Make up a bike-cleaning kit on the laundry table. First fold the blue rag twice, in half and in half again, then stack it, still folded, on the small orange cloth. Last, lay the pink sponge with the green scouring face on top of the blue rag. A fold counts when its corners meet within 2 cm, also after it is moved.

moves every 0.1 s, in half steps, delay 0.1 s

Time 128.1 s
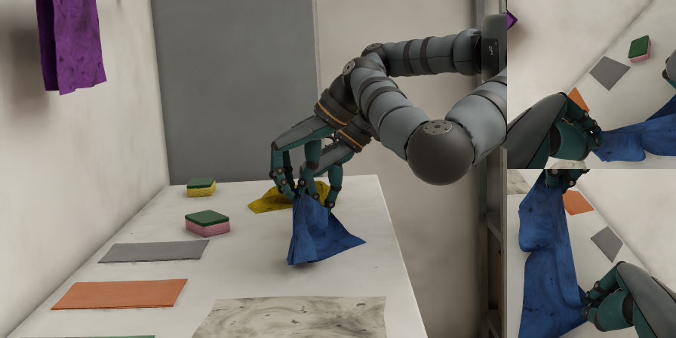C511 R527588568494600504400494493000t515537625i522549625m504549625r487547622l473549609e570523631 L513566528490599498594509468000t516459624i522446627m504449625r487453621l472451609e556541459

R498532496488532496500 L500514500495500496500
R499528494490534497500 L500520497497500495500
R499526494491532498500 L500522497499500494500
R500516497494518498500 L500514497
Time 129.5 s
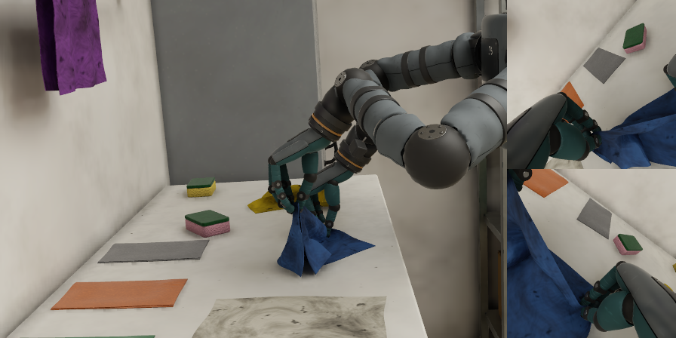C511 R527594567495600496403496525000t515537625i522549625m504549625r487547622l473549609e567529627 L513572528495600495594503465000t516459624i522446627m504449625r487453621l472451609e556542458

R527486496502508510500 L503496500503518500500
R529494490501512506500e486506479 L503498500503518500500
R530500486500518503500 L503500500501520498500
R529504483502522501500 L501500498501522498500
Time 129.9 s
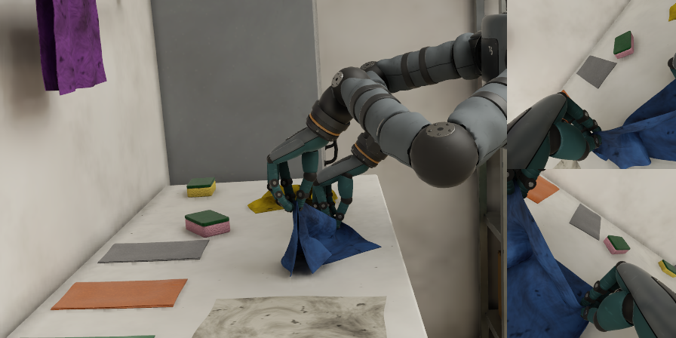C511 R533592566489599498406490533000t515537625i522549625m504549625r487547622l473549609e565531623 L513571528495600497588503453000t516459624i522446627m504450625r487453621l472451609e558541455

R528506481502522501500 L501500498503520500500
R522508482500522497500 L503500500503518500500
R518510481498522496500 L502500501500518500500
R515514481496520492500 L502500501500516500500
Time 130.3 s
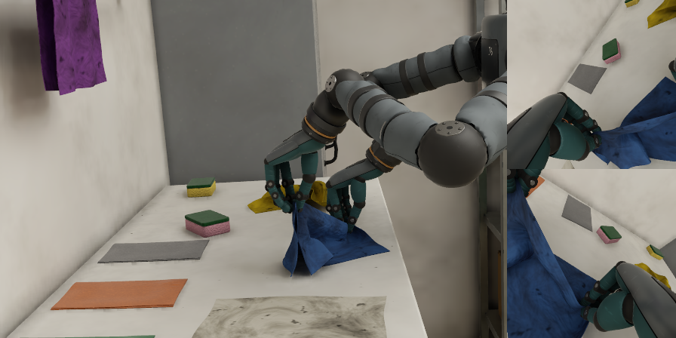C511 R538593561489599500413491548000t515537625i522549625m504549625r487547622l473549609e561537614 L513571528495600499580503440000t516459624i522446627m504450625r487453621l472451609e560540453

R514514483495518491500e492508475 L502500501500514500500
R508508491497510495500e493498484
R504502498498504499500e498498496
hold
